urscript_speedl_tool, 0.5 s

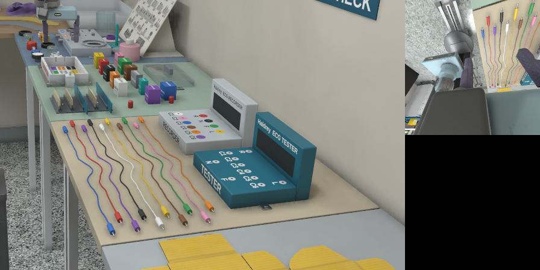R -403 397 1656, 0 100 0, 94 0 34, 72. Base. Camera 659, 3 37 93, 100 -8 0

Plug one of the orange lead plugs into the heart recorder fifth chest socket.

speedl(in_tool([-0.024, 0.085, 0.007, 0.15, -0.01, 0.30]), a=5)
rq_move(142)
set_base([0.000, 0.000, 0.000])
